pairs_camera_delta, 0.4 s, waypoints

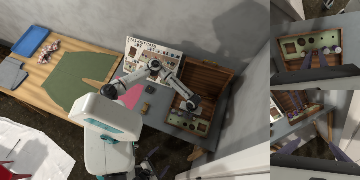R 177 444 1226, 62 -30 73, 49 87 -7, 128. L 354 178 1279, 8 45 89, -91 -33 25, 25. Base. Camera 2114, -8 -45 -89

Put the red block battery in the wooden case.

L: grip=+15 | base forward=+0 left=+0 turn_left=+0.0
